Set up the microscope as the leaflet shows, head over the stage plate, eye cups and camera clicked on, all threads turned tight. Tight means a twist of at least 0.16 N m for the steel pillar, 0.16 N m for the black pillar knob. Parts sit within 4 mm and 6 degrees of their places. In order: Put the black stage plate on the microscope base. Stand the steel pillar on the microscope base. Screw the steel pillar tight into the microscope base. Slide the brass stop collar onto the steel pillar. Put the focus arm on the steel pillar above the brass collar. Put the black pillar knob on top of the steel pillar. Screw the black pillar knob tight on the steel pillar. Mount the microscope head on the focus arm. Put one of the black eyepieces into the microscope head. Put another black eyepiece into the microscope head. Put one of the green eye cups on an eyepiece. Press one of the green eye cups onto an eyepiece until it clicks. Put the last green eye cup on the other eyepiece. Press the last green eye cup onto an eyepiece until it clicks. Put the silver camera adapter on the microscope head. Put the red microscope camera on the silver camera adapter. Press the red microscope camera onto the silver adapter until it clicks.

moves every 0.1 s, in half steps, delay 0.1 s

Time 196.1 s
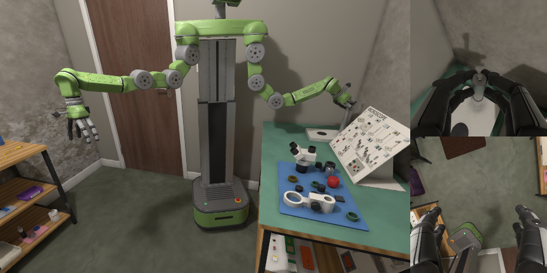C525 R355588449504599486413511549126t518426647i518574647m482574647r482426647e412534505 L723590552578560520525500403005t519511645i518490644m482486644r482517647e604578553

Lt499487493i500516492m500519493
hold
Lt500506499i500495499m500500499r500496497
Lt500520500i500490499m500490499r500512500
Li500492498
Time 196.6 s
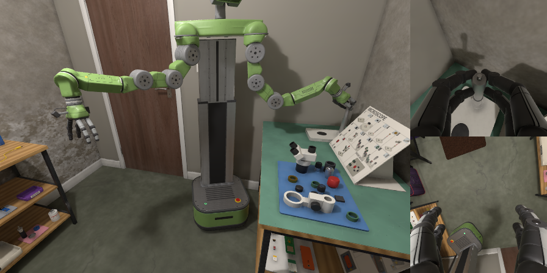C525 R354588449504599486413511549126t518426647i518574647m482574647r482426647e412534505 L723590552578560519524500403008t519512645i518489645m482485644r482517647e603578554

Lt500522499i500492497m500490498r500515501
Lt500512500i500489499m500487500r500515500
Lt500505501i500484502m500484502r500510500
Li500485503m500489503
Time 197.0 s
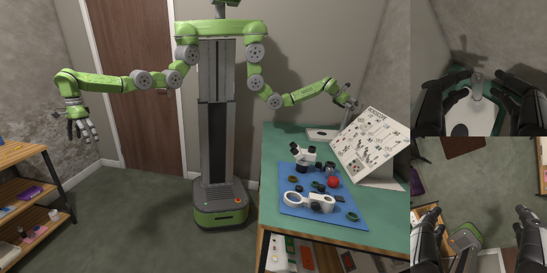C525 R354588449504599486413511549126t518426647i518574647m482574647r482426647e412534505 L723590552579559518523500403044t519537645i518477642m482473642r482532647e602579554

Lt499499501i500490503m500495503
Lm500499502
hold
Li500500501
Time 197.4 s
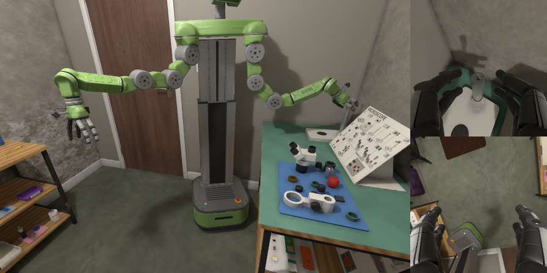C525 R354588449504599486413511549126t518426647i518574647m482574647r482426647e412534505 L723590552579558518523500403059t518537647i518462646m482462646r482538647e602579554

Li500500501
hold
L499498502
L493484500
L483470496501500498500
L474470482502500489500
L463480465505498482500
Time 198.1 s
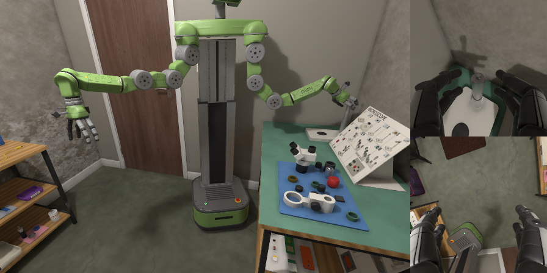C525 R354588449504599486413511549126t518426647i518574647m482574647r482426647e412534505 L722588552579558518523499403059t518537647i518462647m482462646r482538647e601579554

L446486441510494475500
L431484424514490476500
L422474415512488482500e454518478
L421464410507486490500e476506471
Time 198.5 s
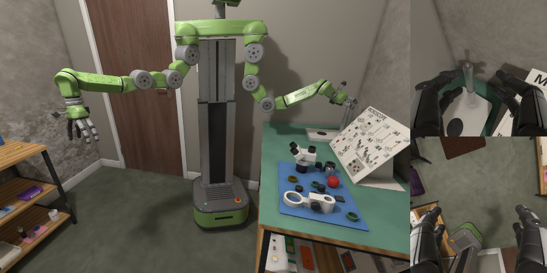C525 R354588449504599486413511549126t518426647i518574647m482574647r482426647e412534505 L711583541586544525527502404059t518537647i518462647m482462646r482538647e590583551

L422460408501488496500e489496466
L423462406497490498500e493488464
L423468406494492498500e494490462
L421474407491496499500e492492463
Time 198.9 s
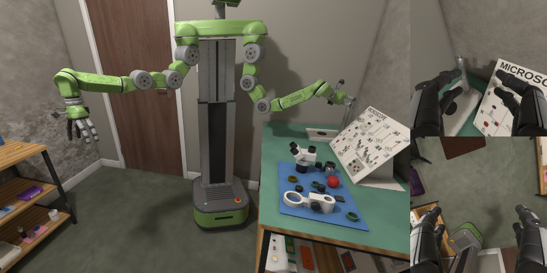C525 R354588449504599486413511549126t518426647i518574647m482574647r482426647e412534505 L694575522586539532534502406059t518537647i518462647m482462646r482538647e586583545

L413486411491498499500
L404500417491500499500
L397516432493500500500
L391528447494502501500
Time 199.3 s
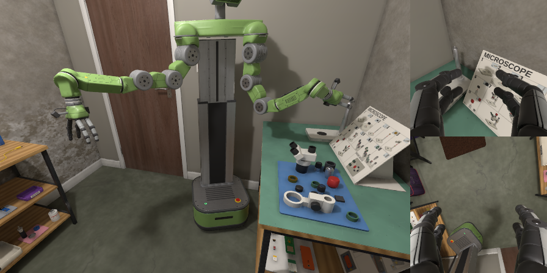C525 R354588449504599486413511549126t518426647i518574647m482574647r482426647e412534505 L678571505586539532536497407059t518537647i518462647m482462646r482538647e582582540

L387540466497506505500
L387548481498508511500
L387554495499512516500
L388558504501516520500
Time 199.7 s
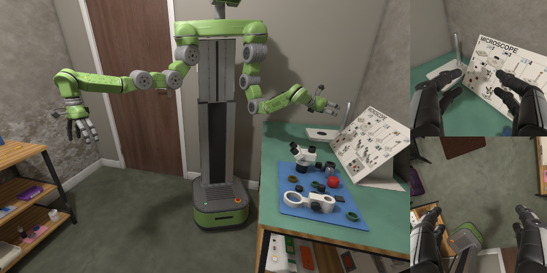C525 R354588449504599486413511549126t518426647i518574647m482574647r482426647e412534505 L652579495587542527532494405059t518537647i518462647m482462646r482538647e573584544

L389562509501522523500
L390562512500526524500
L393566511499530526500
L393570507497530525500
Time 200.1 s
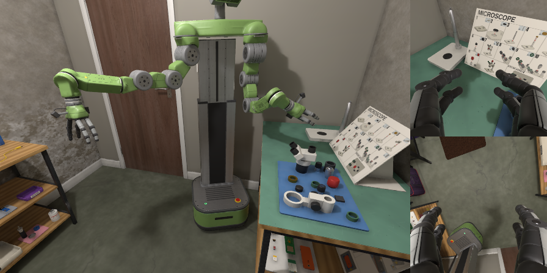C525 R354588449504599486413511549126t518426647i518574647m482574647r482426647e412534505 L632589495584552516520497402059t518537647i518462647m482462646r482538647e567585558

L397574498498530521500
L404578485498530518500
L413584467500528514500
L424588455501522513500
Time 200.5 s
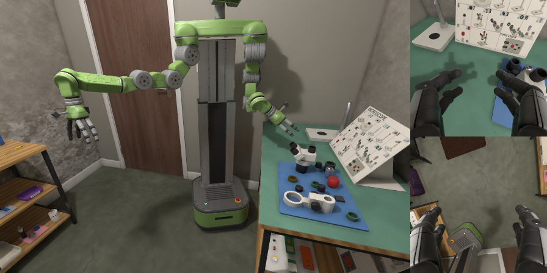C525 R354588449504599486413511549126t518426647i518574647m482574647r482426647e412534505 L609604495577563497499498400059t518537647i518462647m482462646r482538647e569586571

L438584445501516513500
L454574444503512514500
L469560450505508513500
L478544461505504513500
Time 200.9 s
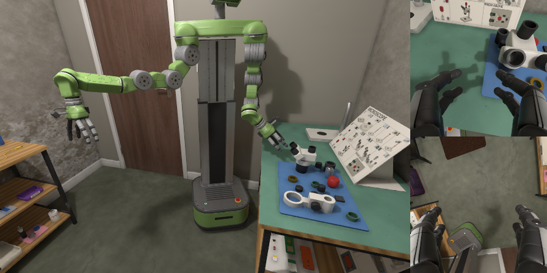C525 R354588449504599486413511549126t518426647i518574647m482574647r482426647e412534505 L594622484571570487484498401059t518537647i518462647m482462646r482538647e569588566

L489524478503502509500
L497508493
hold
hold
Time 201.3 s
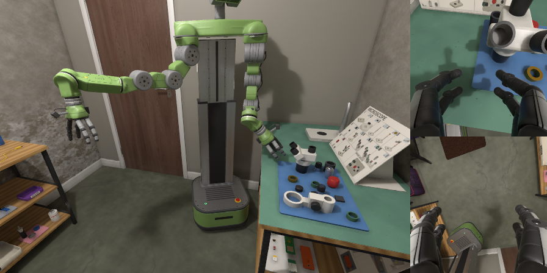C525 R354588448504599486413511549126t518426647i518574647m482574647r482426647e412534505 L591629478567574488483500402059t518537647i518462647m482462646r482538647e567589560

B504499500
B514495500
B527489500
B538484500
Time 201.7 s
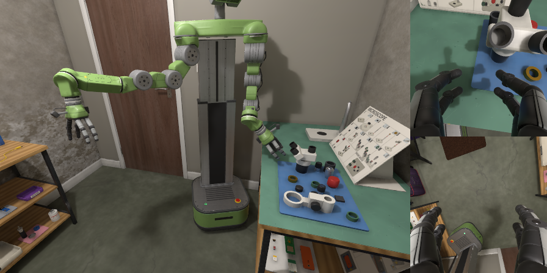C525 R354587448504599485413511549126t518426647i518574647m482574647r482426647e412534503 L590628477566574488482499402059t518537647i518462647m482462646r482538647e567589558

B543483500
B541484500
B532487500
B518493500
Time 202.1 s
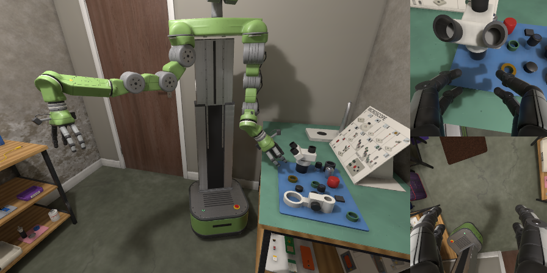C525 R348589429504599486413511549126t518426647i518574647m482574647r482426647e407534486 L585629458566574488482500402059t518537647i518462647m482462646r482538647e562589541

hold
hold
hold
hold
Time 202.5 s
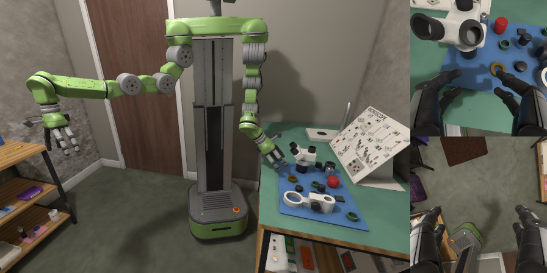C525 R347588424504599486413511549126t518426647i518574647m482574647r482426647e406534482 L584629454566574488482500402059t518537647i518462647m482462646r482538647e561589538

hold
hold
hold
hold
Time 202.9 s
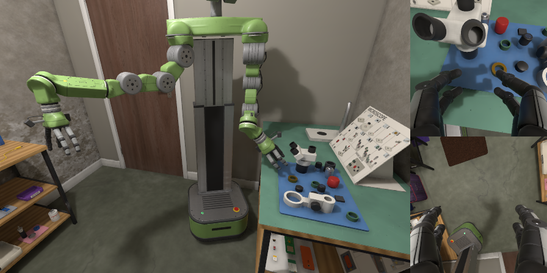C525 R348588425504599486413511549126t518426647i518574647m482574647r482426647e406534481 L584629454566574488482500402059t518537647i518462647m482462646r482538647e561589537

hold
hold
L503496488e496486485
L504490469
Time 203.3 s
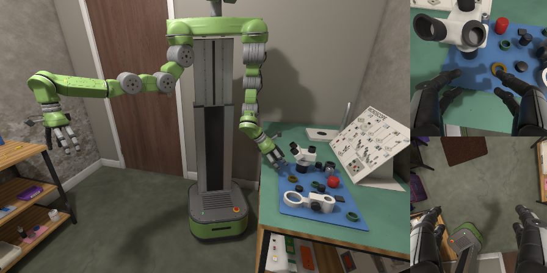C525 R348588425504599486413511549126t518426647i518574647m482574647r482426647e406534482 L584628455566574488482500402059t518537647i518462647m482462646r482538647e561589537

L504484455
L503484449
L505488450
L510498461
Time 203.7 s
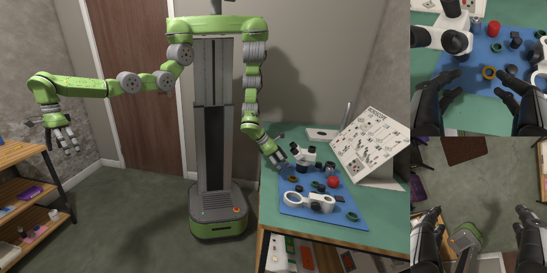C525 R348588425504599486413511549126t518426647i518574647m482574647r482426647e406533481 L585626446566574488483500402059t518537647i518462647m482462646r482538647e559587529

L516512477
L518520488
L512514496
hold
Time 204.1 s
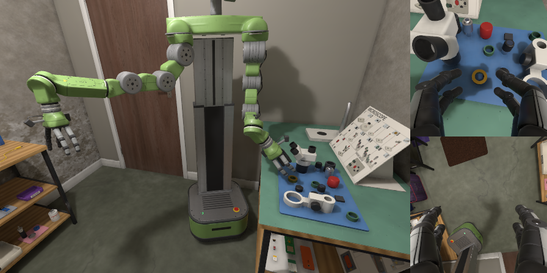C525 R348588425504599486413511549126t518426647i518574647m482574647r482426647e406533482 L587628440566574489483500402059t518537647i518462647m482462646r482538647e559587523

L503500502
hold
hold
L513514499t500499500i500501500m500501500r500499500
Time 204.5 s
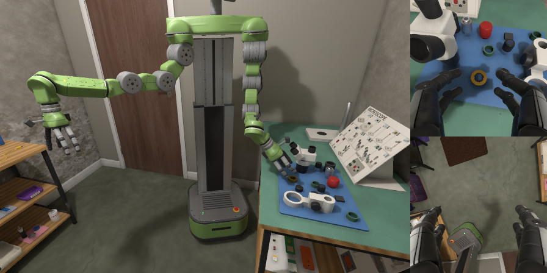C525 R348588425504599486413511549126t518426647i518574647m482574647r482426647e406533482 L588629440566574488482500402059t518537647i518462647m482462646r482538647e559587523

L527528496
L532534495
L531532494
L527528496
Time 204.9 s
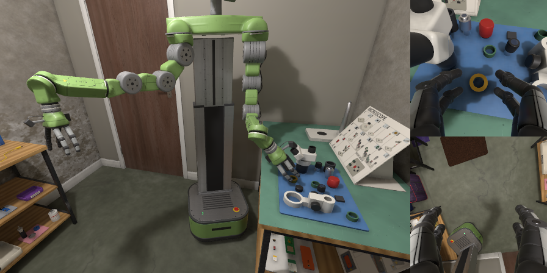C525 R348588425504599486413511549126t518426647i518574647m482574647r482426647e406533482 L593634438566574489483500402058t518537647i518463647m482463646r482537647e559587523

L522522500
L514514500
L509508501
L506504502
